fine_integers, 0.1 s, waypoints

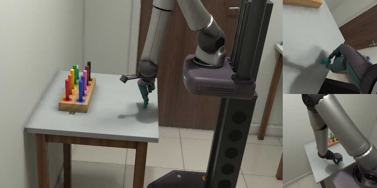R 307 23 40, -23 -6 -97, 26 -97 0, 4, tips 15 33 125, 15 60 126, 6 44 69, -9 40 62, -21 40 55. Base. Camera 344 1515 790, -1 -90 -44, -100 -3 8
30711,2280,3992,30623,4065,-3766,364,1521,3314,12462,1545,5973,12628,643,4384,6946,-944,4024,6150,-2101,3997,5538,0,0,0

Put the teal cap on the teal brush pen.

35763,416,8992,30624,4057,-3769,0,1639,4351,12189,1689,4911,12314,643,4384,6627,-993,4021,5828,-2105,4044,5322,21,4,-1
